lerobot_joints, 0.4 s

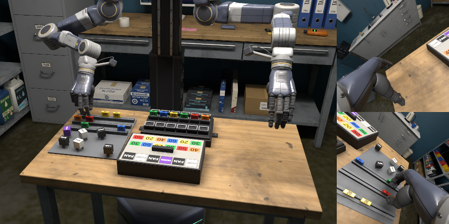R joints 77 62 -111 124 25 -67 58, 410 -210 952, 0 0 -100, 100 2 0, 29, tips 15 24 125, 24 68 126, 7 68 126, -10 40 66, -21 39 60. L joints 76 90 -91 79 88 -52 5, 548 455 1071, 0 -1 -100, -100 -1 0, 96, tips 15 12 123, 21 -106 124, 4 -106 125, -13 -107 122, -28 -104 102. Torso joints 663. Base. Camera 1526 317 1566, -87 -16 -46, -19 98 0
{"right_j1.pos": 76.7, "right_j2.pos": 62.4, "right_j3.pos": -111.1, "right_j4.pos": 123.6, "right_j5.pos": 25.3, "right_j6.pos": -67.1, "right_j7.pos": 57.8, "right_grip.pos": 30, "right_thumb_x.pos": 14.8, "right_thumb_y.pos": 23.8, "right_thumb_z.pos": 124.6, "right_index_x.pos": 23.5, "right_index_y.pos": 67.7, "right_index_z.pos": 125.8, "right_middle_x.pos": 6.7, "right_middle_y.pos": 68.3, "right_middle_z.pos": 125.7, "right_ring_x.pos": -9.7, "right_ring_y.pos": 40.4, "right_ring_z.pos": 66.3, "right_little_x.pos": -21.0, "right_little_y.pos": 38.7, "right_little_z.pos": 59.8, "left_j1.pos": 75.8, "left_j2.pos": 90.4, "left_j3.pos": -91.4, "left_j4.pos": 79.1, "left_j5.pos": 88.0, "left_j6.pos": -52.0, "left_j7.pos": 5.1, "left_grip.pos": 100, "left_thumb_x.pos": 15.1, "left_thumb_y.pos": 12.0, "left_thumb_z.pos": 123.1, "left_index_x.pos": 21.1, "left_index_y.pos": -105.7, "left_index_z.pos": 124.2, "left_middle_x.pos": 4.0, "left_middle_y.pos": -106.2, "left_middle_z.pos": 125.3, "left_ring_x.pos": -12.5, "left_ring_y.pos": -106.9, "left_ring_z.pos": 121.5, "left_little_x.pos": -28.1, "left_little_y.pos": -104.4, "left_little_z.pos": 102.2, "t1.pos": 663.4, "forward.pos": 0.0, "left.pos": 0.0, "turn_left.pos": 0.0}

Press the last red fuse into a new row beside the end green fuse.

{"right_j1.pos": 77.5, "right_j2.pos": 60.5, "right_j3.pos": -115.0, "right_j4.pos": 121.0, "right_j5.pos": 21.2, "right_j6.pos": -64.2, "right_j7.pos": 58.1, "right_grip.pos": 13, "right_thumb_x.pos": 15.0, "right_thumb_y.pos": 32.2, "right_thumb_z.pos": 124.8, "right_index_x.pos": 23.5, "right_index_y.pos": 58.1, "right_index_z.pos": 125.8, "right_middle_x.pos": 6.6, "right_middle_y.pos": 58.7, "right_middle_z.pos": 125.7, "right_ring_x.pos": -9.8, "right_ring_y.pos": 40.3, "right_ring_z.pos": 65.4, "right_little_x.pos": -20.7, "right_little_y.pos": 38.7, "right_little_z.pos": 59.9, "left_j1.pos": 75.8, "left_j2.pos": 90.4, "left_j3.pos": -91.4, "left_j4.pos": 79.1, "left_j5.pos": 88.0, "left_j6.pos": -51.9, "left_j7.pos": 5.2, "left_grip.pos": 100, "left_thumb_x.pos": 15.1, "left_thumb_y.pos": 12.0, "left_thumb_z.pos": 123.1, "left_index_x.pos": 21.1, "left_index_y.pos": -105.7, "left_index_z.pos": 124.2, "left_middle_x.pos": 4.0, "left_middle_y.pos": -106.2, "left_middle_z.pos": 125.3, "left_ring_x.pos": -12.5, "left_ring_y.pos": -106.9, "left_ring_z.pos": 121.5, "left_little_x.pos": -28.1, "left_little_y.pos": -104.4, "left_little_z.pos": 102.2, "t1.pos": 663.6, "forward.pos": 0.0, "left.pos": 0.0, "turn_left.pos": 0.0}
